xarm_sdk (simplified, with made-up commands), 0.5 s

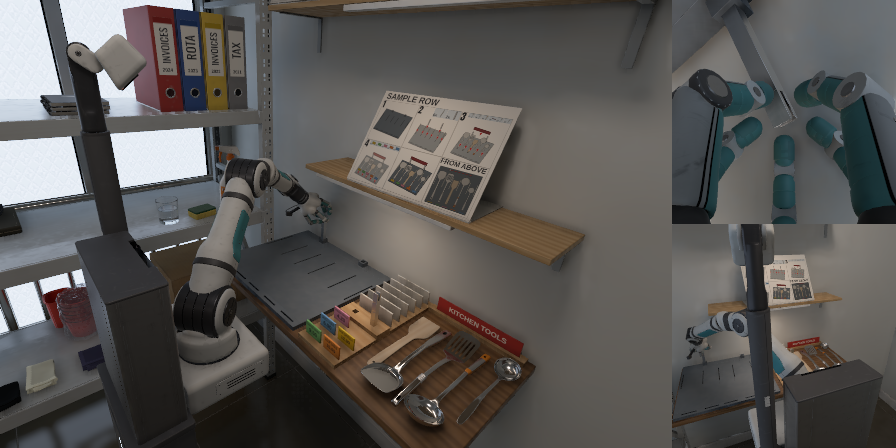R 752 402 131, 74 0 -67, 67 0 74, 37, tips 0 -26 147, 25 -8 147, 16 21 147, -15 21 147, -25 -8 146. Base. Camera -200 -707 748, 62 67 -41, 75 -66 6
arm.set_servo_cartesian([752.3, 402.1, 131.0, 132.3, 0.0, 89.9])
arm.set_gripper_position(198)
arm.move_thumb(0.0, -26.5, 146.6)
arm.move_index(25.0, -8.1, 146.6)
arm.move_middle(15.8, 21.4, 146.7)
arm.move_ring(-15.2, 21.2, 146.7)
arm.move_little(-24.9, -8.3, 146.3)
base.move(0.0, 0.0, 0.0)

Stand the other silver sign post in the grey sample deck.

arm.set_servo_cartesian([736.9, 401.4, 146.1, 130.8, -0.1, 89.9])
arm.set_gripper_position(238)
arm.move_thumb(0.0, -30.5, 146.6)
arm.move_index(29.0, -9.1, 146.6)
arm.move_middle(17.8, 24.4, 146.7)
arm.move_ring(-18.2, 24.2, 146.7)
arm.move_little(-28.9, -9.3, 146.3)
base.move(0.1, -0.1, 0.0)
